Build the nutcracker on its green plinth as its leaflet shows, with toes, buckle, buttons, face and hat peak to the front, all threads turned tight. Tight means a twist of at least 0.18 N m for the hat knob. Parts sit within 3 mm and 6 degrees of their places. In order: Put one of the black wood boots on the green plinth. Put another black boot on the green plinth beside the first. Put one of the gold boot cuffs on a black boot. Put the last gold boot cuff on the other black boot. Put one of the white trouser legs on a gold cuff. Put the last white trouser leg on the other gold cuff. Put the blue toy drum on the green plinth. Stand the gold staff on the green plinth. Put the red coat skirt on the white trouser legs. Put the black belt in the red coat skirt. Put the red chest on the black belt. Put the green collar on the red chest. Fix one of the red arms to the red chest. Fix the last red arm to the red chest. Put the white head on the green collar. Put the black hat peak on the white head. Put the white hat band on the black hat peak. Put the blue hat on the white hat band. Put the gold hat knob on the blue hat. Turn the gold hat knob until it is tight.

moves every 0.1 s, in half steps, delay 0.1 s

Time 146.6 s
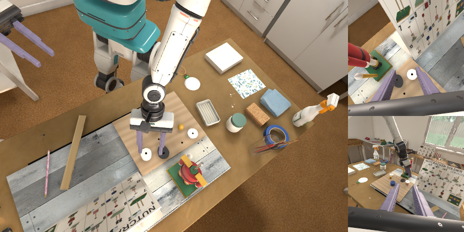C564 R417621348580540455451499413040e326564436 L496673294500591459400501502060e520548355

L488532502490462501500e528556472
L488538500488460500500e517568466
L490538503488460498500e505568464
L494532501490468499500e500558472
L498524502494480499500e501542482
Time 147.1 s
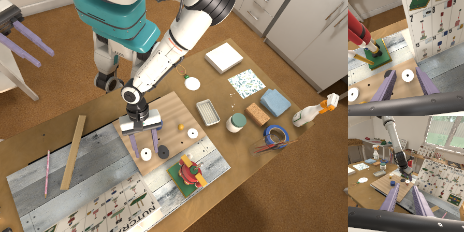C564 R417621348580540455451499413040e326564436 L493682295517587454406501467060e523563347

Le503522492
L500502500
hold
hold
L500522500
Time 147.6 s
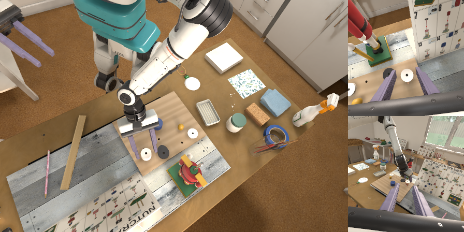C564 R417621348580540455451499413040e326564436 L493684295520586453408500461060e524568345

L498544500502500502500
L498548500
L500538500500500500460
L500520500500500500460
L498506500500500500460
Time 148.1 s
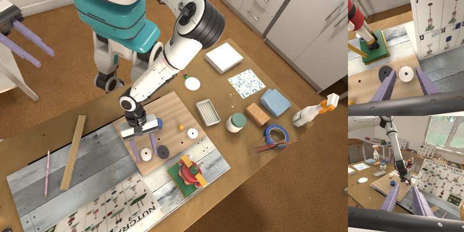C564 R417621348580540455451499413040e326564436 L493694295519587454408500461060e521574342

hold
L500500502500500500460
L500500500500500500490
L502496500500502500490
L500476500500504500490
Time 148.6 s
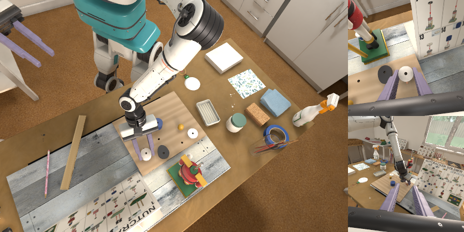C564 R417621348580540455451499413040e326564436 L492694295519587454408500461041e521575341

L500448500500506500500
L503414496500518500500e539438536
L509390495500530500500e560424557
L513376492500540500500e576424578
L518376490500548498500e578432588
